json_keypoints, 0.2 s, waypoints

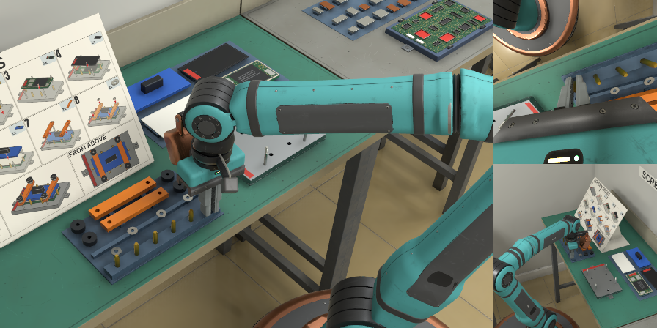R 292 219 27, 0 -1 -100, 0 100 -1, 7. Camera -451 742 984, 57 -46 -68, -58 -81 6
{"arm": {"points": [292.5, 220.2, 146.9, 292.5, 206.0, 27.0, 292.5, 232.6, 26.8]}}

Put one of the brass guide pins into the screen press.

{"arm": {"points": [297.4, 208.6, 173.1, 297.3, 198.5, 53.1, 297.3, 218.5, 53.0]}}
